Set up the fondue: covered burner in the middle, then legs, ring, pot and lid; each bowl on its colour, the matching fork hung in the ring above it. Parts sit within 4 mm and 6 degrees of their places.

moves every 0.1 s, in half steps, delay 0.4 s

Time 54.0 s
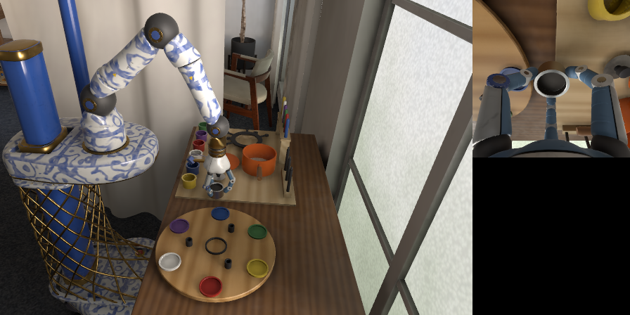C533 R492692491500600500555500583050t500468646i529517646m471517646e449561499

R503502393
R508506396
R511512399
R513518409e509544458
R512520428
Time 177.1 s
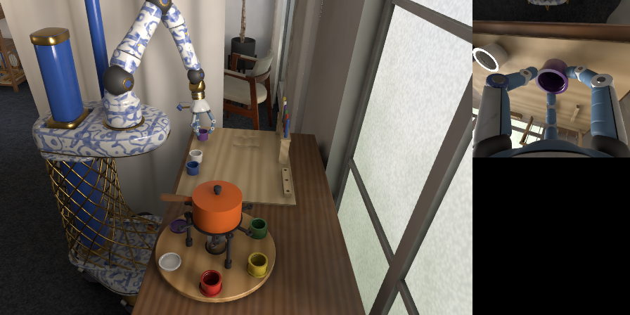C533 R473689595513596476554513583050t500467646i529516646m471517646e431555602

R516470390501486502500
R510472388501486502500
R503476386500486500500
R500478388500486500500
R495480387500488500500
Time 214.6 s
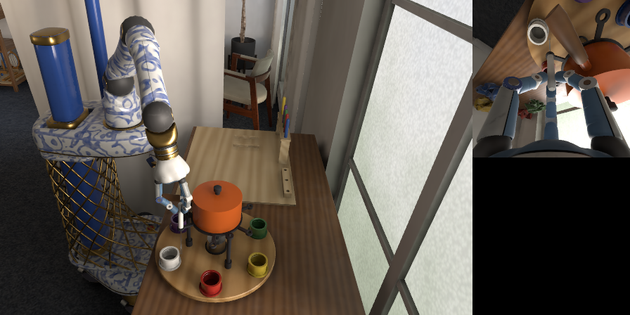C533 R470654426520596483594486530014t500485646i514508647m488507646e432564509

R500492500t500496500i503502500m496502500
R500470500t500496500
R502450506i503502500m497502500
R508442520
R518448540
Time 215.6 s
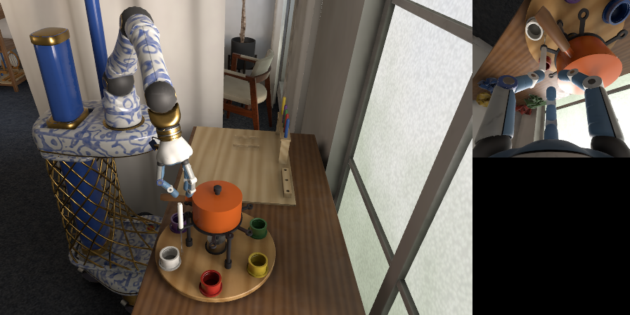C533 R474641434521596482594486531027t500479646i518511647m481511646e431557517

R553498597500486500500
R552500596501486497500
R553504597501484497500e501486545
R553504597501484497500
R555502598499484498500
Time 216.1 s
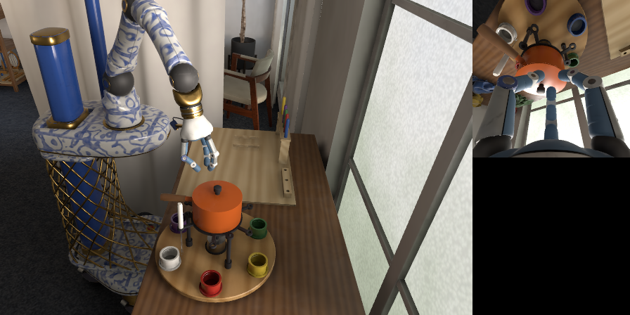C533 R487639460523596484591485540027t500479646i519511647m481511646e430548532

R552502596499486498500
R553502597501486497500
R553502597501486497500
R553502597499486498500
R551502598499486498500
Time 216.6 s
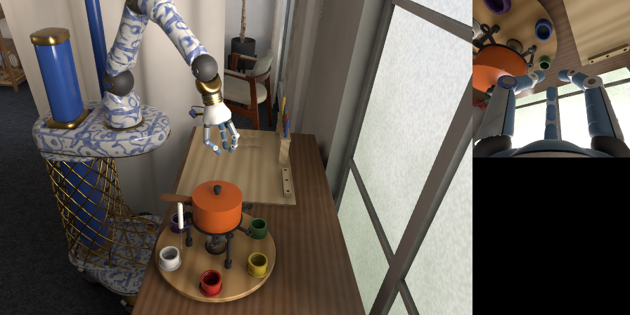C533 R501640486527595487584483552027t500479646i519511647m481511646e430545543

R551502598501486497500
R553502597501486497500
R552502596498486496500
R553504597498486496500
R553502599498486496500
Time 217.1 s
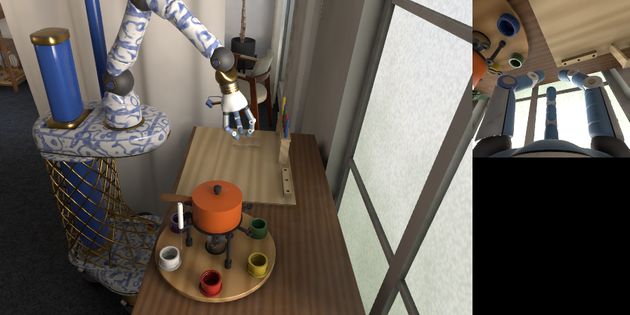C533 R515641512530595490577482562027t500479646i519511647m481511646e431544551

R553502597498486496500
R552504596498486496500
R553502597498484496500
R553504597498484496500
R553504597498486496500
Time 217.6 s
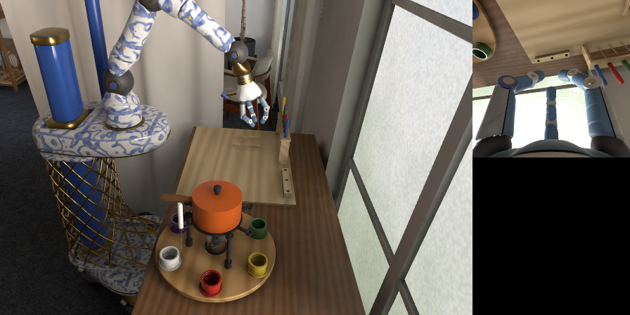C533 R528642538533594493568481571027t500479646i519511647m481511646e437546558

R553502597498488496500
R552502596498488496500e533526543
R553504597500488496500
R553504597500490496500
R554506595498494496500
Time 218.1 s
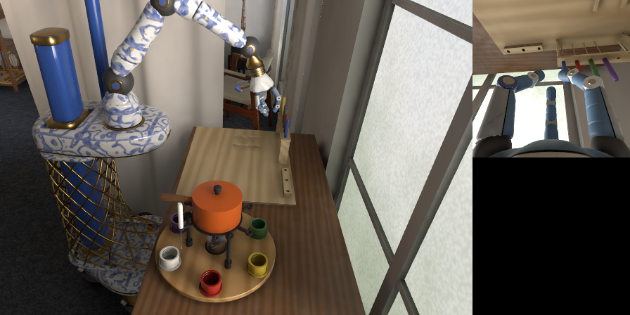C533 R542642564536593496558481580027t500479646i519511647m481511646e445551566

R555512592499496498500
R554518584
R544518566
R531514545
R515506522
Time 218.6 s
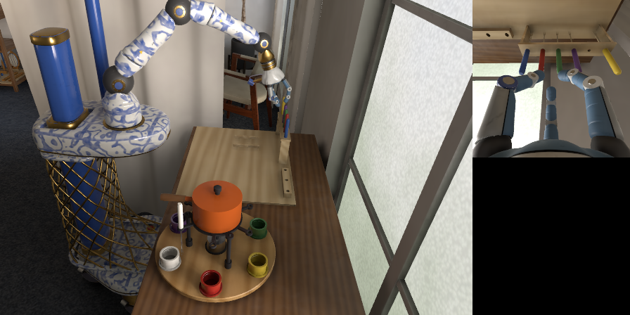C533 R556644589538592497551481584027t500479646i519511647m481511646e456562578

hold
hold
hold
R500522500
R499544503t500502500i498498500m502499500
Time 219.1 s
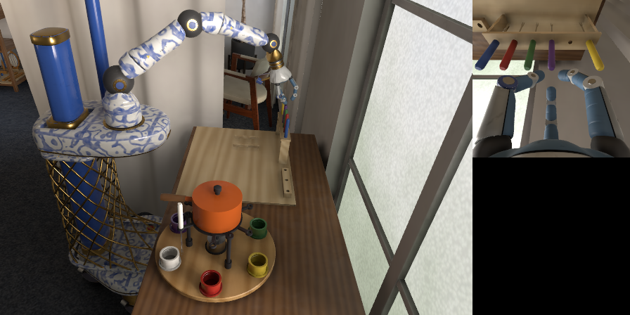C533 R563647600538592498551481584027t500479646i519511647m481511646e462571583

R499552503t500504500i496497500m504498500
R498544501i496497500
R499526498t500504500i495498500m504498500
R500508500t500504500i495498500m504498500
Rt500504500i495498500m504498500
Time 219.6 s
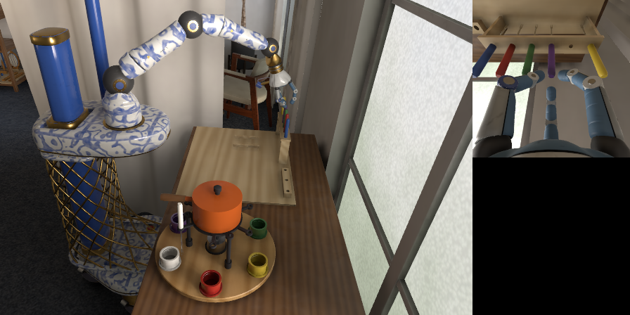C533 R563654600539592498551481584023t500481646i517510647m483510646e463573584

Rt500504500i495497500m504497500
Rt500499500i500499499m504497500
Rt500501499i497497498m501499499
Rt500507496i491494494m508496495
Rt500513494i484490491m513493492
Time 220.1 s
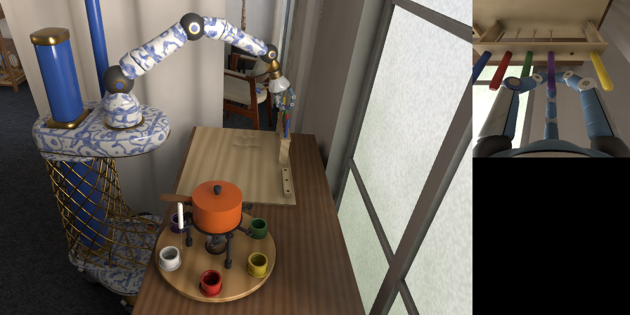C533 R563658600539592498551480584013t500485647i512508648m488507647e464574584

Ri486491492m512493493
Rt500511495
hold
hold
R485480500
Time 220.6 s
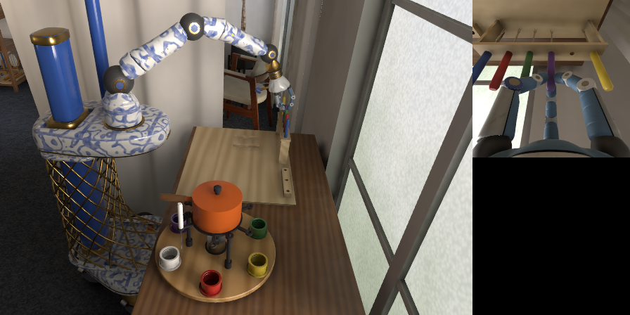C533 R563658600539592498551481584009t500486646i510507646m490506646e464574584

R470458501
R468434502t500511495i486490492
R479422502i487490492
R486418502
R487414501i488490492m510495494
R487414501
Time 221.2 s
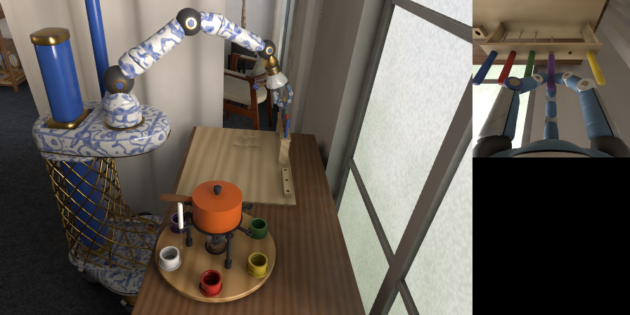C533 R559650600539592498551480584009t500486646i510507647m490505645e459568584

R487418499
R485434495
R481450486
R470472463500502500500
R455488438501504502500
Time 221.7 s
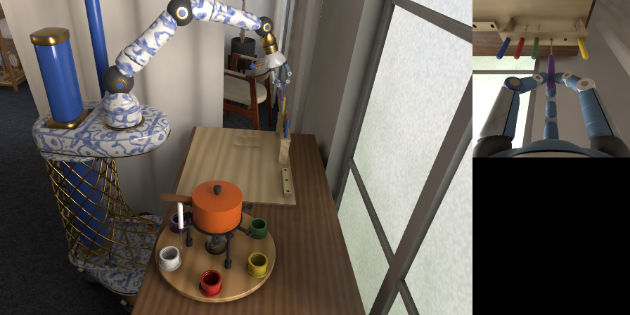C533 R555628601539592498551480584009t500486646i510507647m490505645e452560582

R445496419501508502500
R442500409502510504500t500513494i486488491m512494494
R443500407502512506500t500514493i485487489m513493492
R444500404502516506500t500516492i483486488m515492491
R446500403502516506500
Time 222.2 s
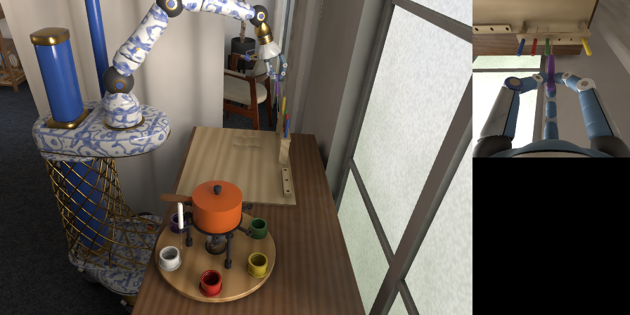C533 R546621589539592497553480582009t500486646i510507647m490505645e443551575

R447498403502516506500
R447498403502518506500
R447500403500518506500t500513493i486487490m512493493
R447500403500516506500t500512494i487488491m510494494
R447500403502516506500t500511494i488488492m509495495
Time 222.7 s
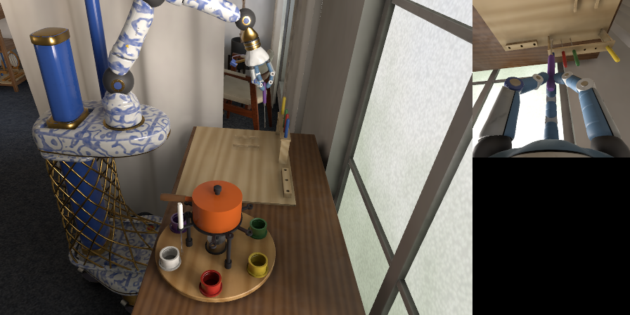C533 R531621563535594495564480574008t500487646i510507647m491505645e430543566

R446498405502516506500
R446498405500516504500
R446500403500518504500
R447500403500518504500
R447500403502516506500
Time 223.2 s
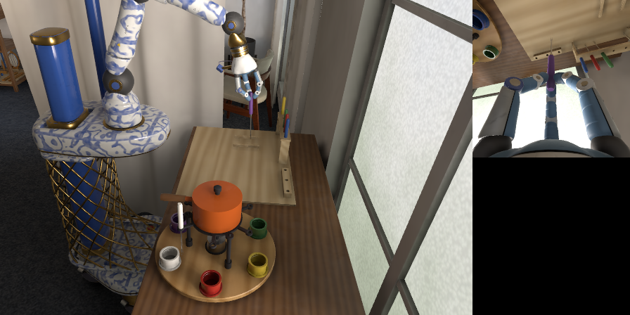C533 R517621538530595492575482563009t500486646i511507647m490505645e422540560

R447498403500516504500
R447498403500518504500
R446500403500518504500t500512494i487487491
R447500403500516504500i488488491m508495495e510504487
R448500404499516503500i487487491m509495495
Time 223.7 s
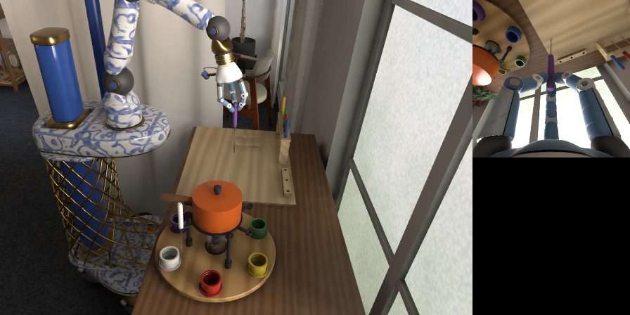C533 R503621512525596489584484551009t500486646i511507647m490505645e418539555

R448500404499516503500
R445500402499516503500i488488492m508495496
R445502402499514503500i488488491
R447502403499510503500
R448506404498506501500
